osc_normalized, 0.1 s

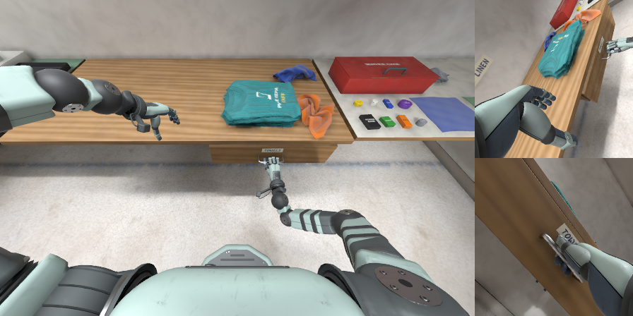R 565 -163 655, 78 1 -62, 62 0 78, 0, tips 46 84 65, 18 55 83, 4 52 79, -11 56 83. L 512 230 965, 1 0 -100, -88 48 -1, 71, tips 12 2 104, 18 -81 106, 3 -81 105, -11 -81 102. Base. Head 0 55. Camera 129 1 1350, 57 0 -82, 0 -100 0

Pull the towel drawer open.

[-0.012, 0.001, 0.000, 0.000, 0.000, 0.000, 1.00, 0.000, 0.000, 0.000, 0.001, -0.006, -0.004, 0.000, 0.000, 0.000, 0.000, 0.000, 0.000, 0.000, 0.000, 0.000, 0.000, 0.000, 0.000, -0.75, 0.000, 0.000, 0.000, 0.000, 0.000, 0.000, 0.000, 0.000, 0.000, 0.000, 0.000, 0.000, 0.000, 0.000, 0.000, 0.000, 0.000]
